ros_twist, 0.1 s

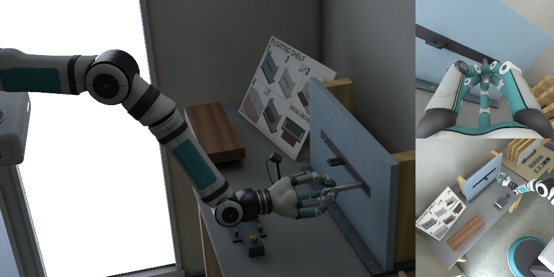R 859 -206 170, 100 -2 1, -1 -88 -47, 17, tips 0 -16 145, 16 -6 145, 9 15 145, -9 12 144, -14 -4 144. Base. Camera 400 -1422 1002, 13 88 -46, 98 -19 -9

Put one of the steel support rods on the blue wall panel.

twist: {linear: {x: 0.006, y: -0.004, z: 0.000}, angular: {x: -1.98, y: 0.05, z: 0.03}}
gripper: {position: 0.031}
thumb: {thumb_x: 0.000, thumb_y: -0.010, thumb_z: 0.002}
index: {index_x: 0.000, index_y: 0.000, index_z: 0.000}
middle: {middle_x: 0.000, middle_y: 0.000, middle_z: 0.000}
ring: {ring_x: -0.017, ring_y: 0.025, ring_z: 0.008}
little: {little_x: 0.000, little_y: 0.000, little_z: 0.000}
cmd_vel: {linear: {x: 0.000, y: 0.000}, angular: {z: 0.00}}
